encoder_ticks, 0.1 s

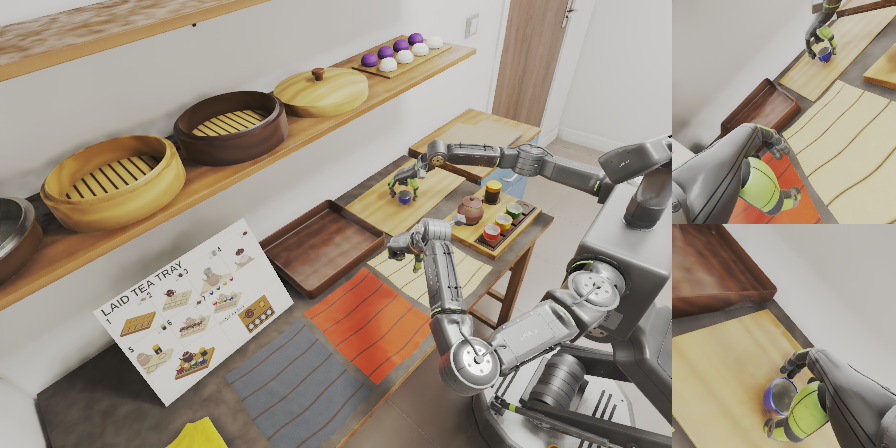R joints 85 12 -74 52 62 -64 26, 692 -51 43, 1 2 -100, 96 26 1, 66, tips 15 6 124, 23 88 125, 6 88 125, -10 41 66, -22 39 60. L joints 98 73 -79 120 82 -74 33, 449 278 123, -1 0 -100, -96 27 1, 47, tips 15 -16 124, 24 -78 125, 6 -78 125, -10 -40 66, -21 -39 59. Torso joints 245. Base. Camera 34 903 939, 56 -51 -66, -73 -67 -11
3014,2179,1203,2640,2750,1323,2348,66,15,6,124,23,88,125,6,88,125,-10,41,66,-22,39,60,3163,2878,1146,3409,2980,1208,2423,47,15,-16,124,24,-78,125,6,-78,125,-10,-40,66,-21,-39,59,245,0,0,2048

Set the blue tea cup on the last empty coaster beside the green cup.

3014,2180,1203,2641,2751,1323,2348,57,15,11,124,23,82,125,6,83,125,-10,41,66,-21,39,60,3163,2878,1146,3409,2980,1208,2423,47,15,-16,124,24,-78,125,6,-78,125,-10,-41,66,-21,-39,60,245,0,0,2048
